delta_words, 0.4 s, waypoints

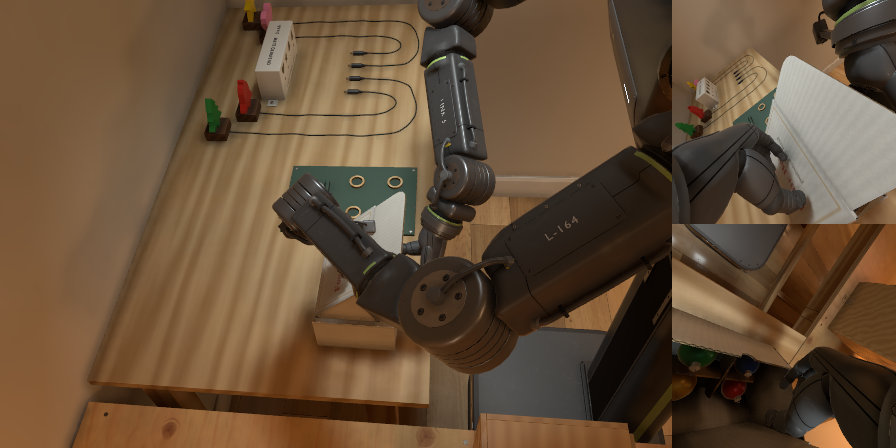R 6 846 555, -89 45 -5, 37 65 -66, 17, tips 13 19 104, 13 60 105, 6 37 62, -8 34 56, -18 32 50. L -62 819 573, 8 96 -27, -12 -26 -96, 26, tips 13 -13 105, 13 -66 106, 6 -37 63, -8 -33 55, -18 -33 50. Base. Camera 983, -8 78 62, 100 10 0

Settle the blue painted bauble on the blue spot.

R right 0 close 1t500500500i500500500m500500500r500500499l500500500 L left 6 up 6 tipaway 0 close 1t500500500i500501499m500500500r500500500l500500500 B500500500
